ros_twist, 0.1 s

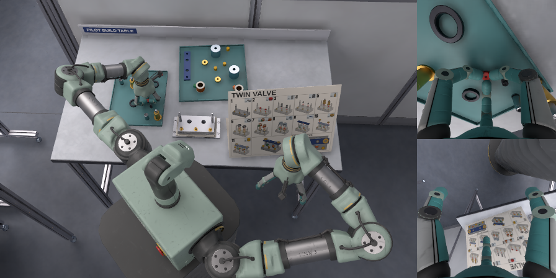R 355 -140 289, 0 0 -100, 0 100 0, 142, tips 0 -82 147, 71 41 147, -71 41 147. L 275 566 8, 0 0 -100, 55 -83 0, 12, tips 0 14 133, 13 -8 133, -11 -6 132. Base. Camera -85 -329 1436, 28 36 -89, 77 -64 -2

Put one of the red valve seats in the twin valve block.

right_twist: {linear: {x: 0.000, y: 0.000, z: 0.000}, angular: {x: 0.00, y: 0.00, z: 0.00}}
right_gripper: {position: 0.142}
right_thumb: {thumb_x: 0.000, thumb_y: 0.000, thumb_z: 0.000}
right_index: {index_x: 0.000, index_y: 0.000, index_z: 0.000}
right_middle: {middle_x: 0.000, middle_y: 0.000, middle_z: 0.000}
left_twist: {linear: {x: -0.001, y: -0.007, z: 0.072}, angular: {x: 0.00, y: 0.00, z: 0.00}}
left_gripper: {position: 0.000}
left_thumb: {thumb_x: 0.000, thumb_y: 0.000, thumb_z: 0.000}
left_index: {index_x: 0.000, index_y: 0.000, index_z: 0.000}
left_middle: {middle_x: 0.000, middle_y: 0.000, middle_z: 0.000}
cmd_vel: {linear: {x: 0.000, y: 0.000}, angular: {z: 0.00}}
